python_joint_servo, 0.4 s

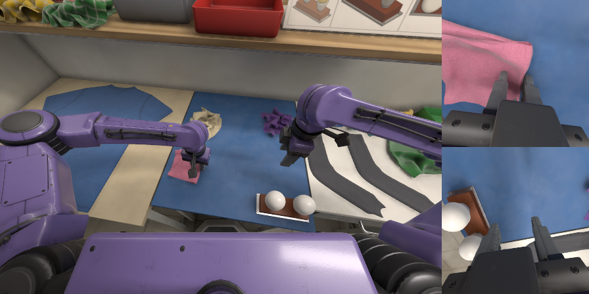R joints 116 68 79 135 -37 -114 25, 355 -210 148, 0 0 -100, 98 -19 0, 50. L joints 99 38 72 122 -64 -93 101, 381 91 14, 1 5 -100, -19 -98 -5, 25. Torso joints 623. Base. Head 0 57. Camera 119 0 565, 54 0 -84, 0 -100 0
right.servo_j([2.020, 1.184, 1.384, 2.352, -0.641, -1.981, 0.433])
right.gripper.move(0.050)
left.servo_j([1.720, 0.655, 1.254, 2.135, -1.114, -1.628, 1.759])
left.gripper.move(0.025)
torso.move(0.623)
base.move(0.000, 0.000, 0.000)
head.move(0.000, 1.001)

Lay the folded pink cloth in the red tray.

right.servo_j([2.020, 1.183, 1.384, 2.351, -0.641, -1.982, 0.433])
left.servo_j([1.722, 0.674, 1.248, 2.141, -1.119, -1.626, 1.745])
left.gripper.move(0.019)
head.move(0.002, 1.002)
